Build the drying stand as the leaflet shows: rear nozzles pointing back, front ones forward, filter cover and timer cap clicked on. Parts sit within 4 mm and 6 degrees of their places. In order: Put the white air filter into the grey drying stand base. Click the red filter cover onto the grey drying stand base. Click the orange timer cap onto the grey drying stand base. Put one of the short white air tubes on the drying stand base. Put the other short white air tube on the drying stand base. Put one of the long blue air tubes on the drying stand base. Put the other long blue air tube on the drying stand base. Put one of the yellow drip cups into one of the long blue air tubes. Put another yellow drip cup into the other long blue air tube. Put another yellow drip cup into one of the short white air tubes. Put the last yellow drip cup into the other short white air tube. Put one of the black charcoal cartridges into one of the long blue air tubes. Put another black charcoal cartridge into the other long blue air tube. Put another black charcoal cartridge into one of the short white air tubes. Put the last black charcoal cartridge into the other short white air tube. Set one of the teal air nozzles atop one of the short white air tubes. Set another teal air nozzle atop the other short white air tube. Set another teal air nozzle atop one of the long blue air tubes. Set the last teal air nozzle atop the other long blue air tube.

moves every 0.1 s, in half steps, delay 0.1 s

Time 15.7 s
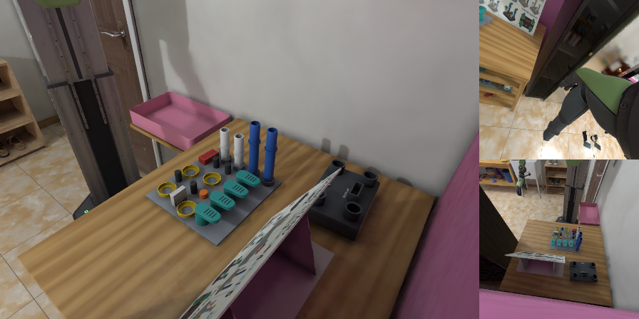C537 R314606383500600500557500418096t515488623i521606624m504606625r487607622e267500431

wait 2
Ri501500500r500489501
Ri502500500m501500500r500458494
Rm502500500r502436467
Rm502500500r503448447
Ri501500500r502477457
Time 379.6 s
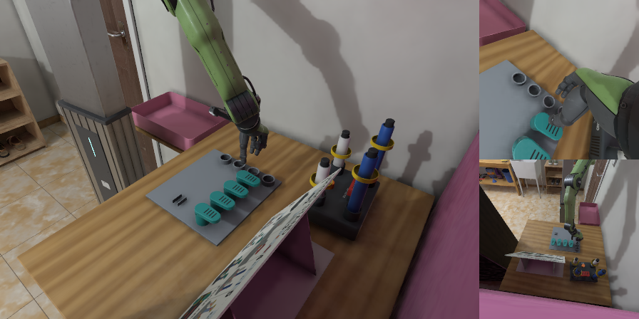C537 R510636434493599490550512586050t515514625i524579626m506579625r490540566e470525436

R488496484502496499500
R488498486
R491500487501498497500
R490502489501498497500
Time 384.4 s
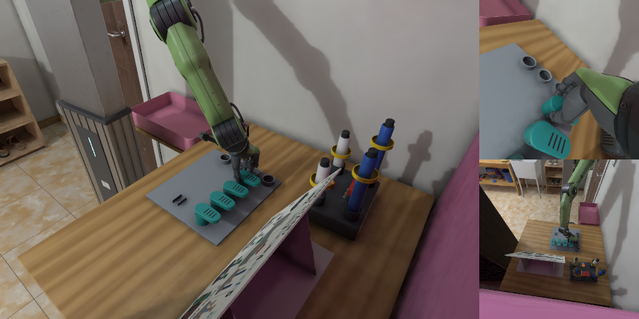C537 R505649427498600491550509586034t515522624i524571626m506572625r490540561e464541436

hold
Rr500501497
hold
hold
R500502500r500501498
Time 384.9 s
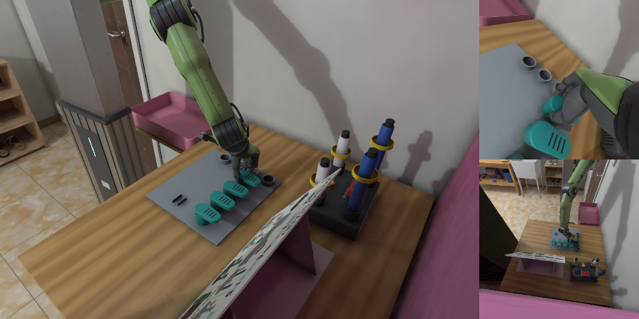C537 R505649427498600491550509586034t515522624i524571626m507572625r490541558e464541436

hold
R500502500500500500500
hold
hold
R500496500
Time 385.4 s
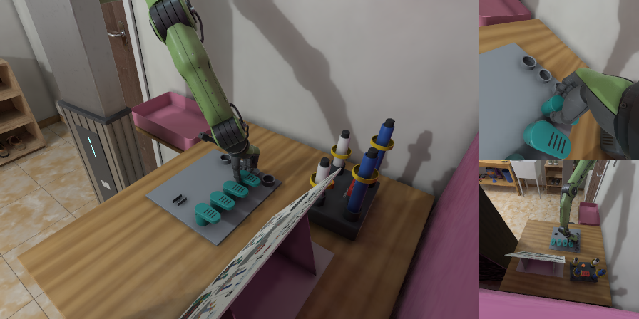C537 R505649427499600491550508586034t515522624i524571626m507572625r490542556e464542436

R500484500e500482500
R501466502e500466500
R499452503e500452500
R496454502e500454500
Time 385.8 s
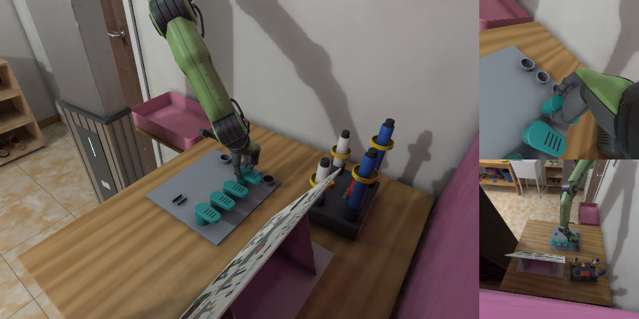C537 R505646427498600491550508586034t515522624i524571626m507572625r490542556e464538436

R498466501e498466501
R500484500
hold
hold
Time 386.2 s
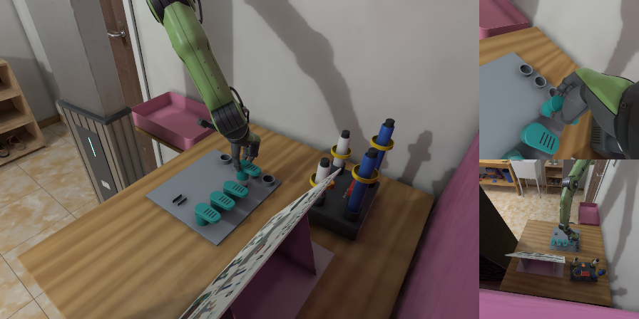C537 R505639427498600491550508586034t515522624i524571626m507572625r490542556e464531436

Rt503519495i498489497r500501500
R498498501
R500498500
R512500497496504500500
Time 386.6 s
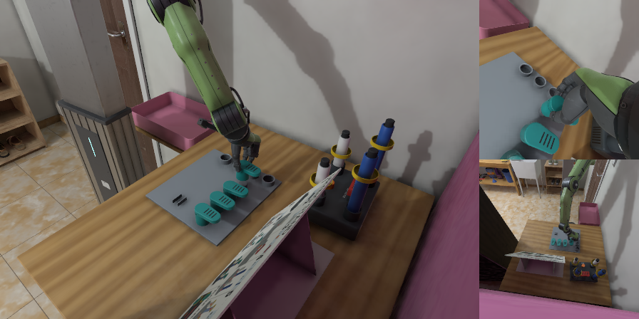C537 R505639427498600491550509586034t516522624i524571625m507571625r490543556e464531436

R526502494490510498500
R540502491486516498500
R552502488480522496500
R558500487478524495500
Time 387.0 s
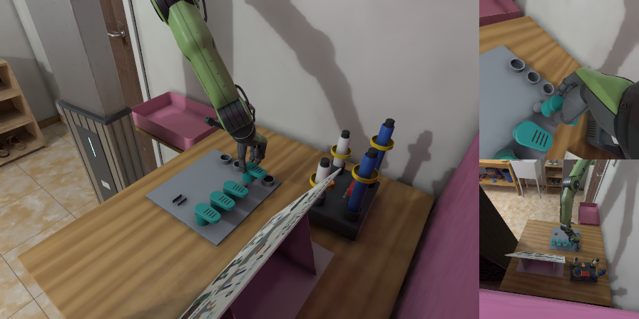C537 R511639425498599484557514581034t516522624i524571625m507571625r490543556e466530437

R559500489479526493500
R558498491480526490500
R555500495479526488500
R554498500480524487500
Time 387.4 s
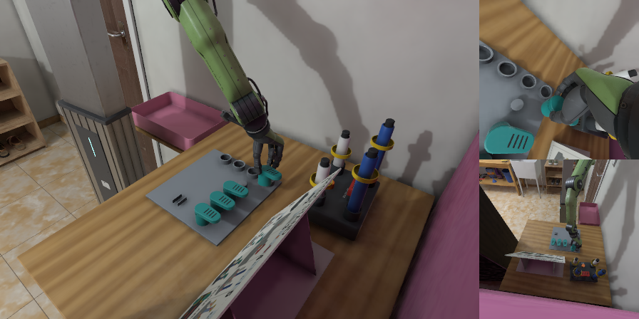C537 R523639423498595469572523566034t516522624i524571625m507571625r490543556e471528438

R550498502480522486500
R549498505480522483500
R546500507480522483500t501520496
R542498508482522482500
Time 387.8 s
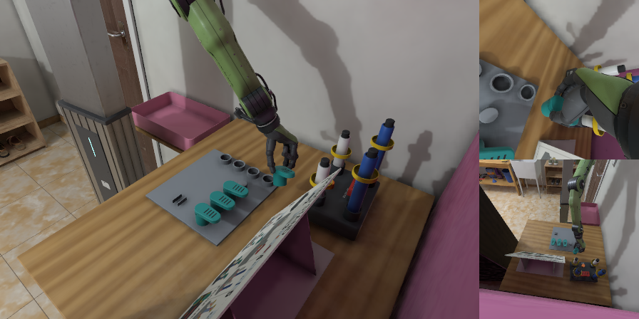C537 R534639423501590456584523550034t516522624i524571625m506571625r490543556e474528440

R538496510482522482500
R537492513482524482500
R536490514482524482500
R534488515480524483500
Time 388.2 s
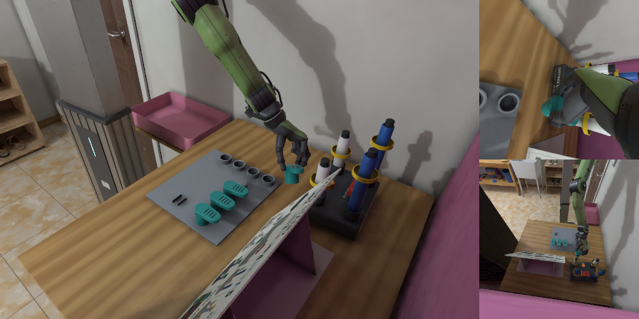C537 R542637424504583445593517532034t516522625i524571625m506571625r490543556e476531443

R529484515481524485500
R527480514483526484500
R527476514483526484500
R524472513486528485500
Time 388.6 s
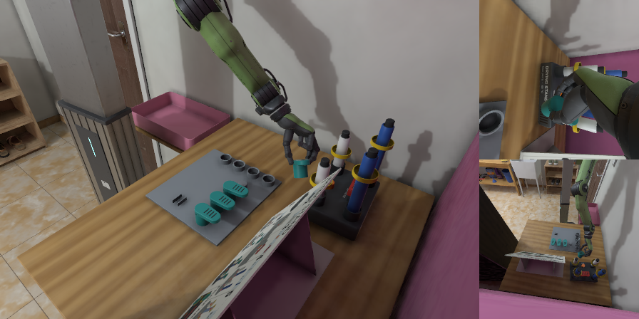C537 R547634427502576435599509513034t516522625i524571625m506571625r490543556e478535446

R521466512486528485500
R520462510486528485500
R519460511486528485500
R515458508488530484500t500520495
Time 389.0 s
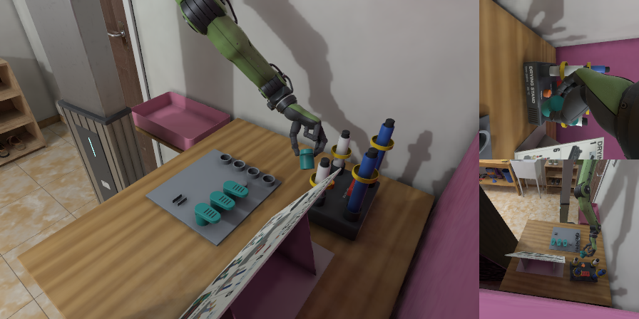C537 R552627429496569427600498493034t516522625i524571625m506571625r490543556e480538451

R512456507488530484500
R512452505489530483500
R509450505489530483500
R506448504489530481500
